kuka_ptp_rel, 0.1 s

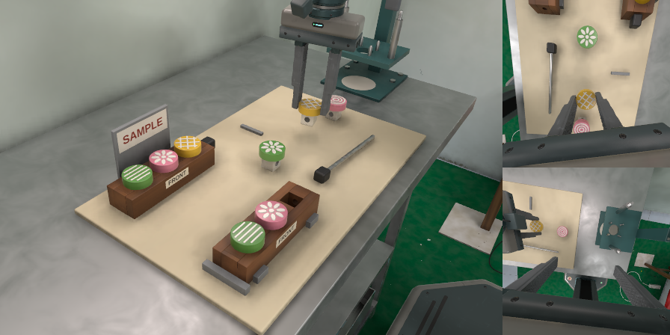R joints 113 7 -79 104 -65 97 -80, 437 71 244, 0 0 -100, 0 -100 0, 128. L joints -44 139 37 122 111 -59 161, 503 271 77, 0 0 -100, 98 21 0, 42. Torso joints 617. Base. Camera 158 953 464, 46 -67 -58, -81 -59 4

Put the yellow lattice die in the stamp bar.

L: PTP_REL {A1 2.14, A2 -2.63, A3 -1.12, A4 0.95, A5 -0.36, A6 -1.71, A7 -1.90}
L: GRIP(32.3)
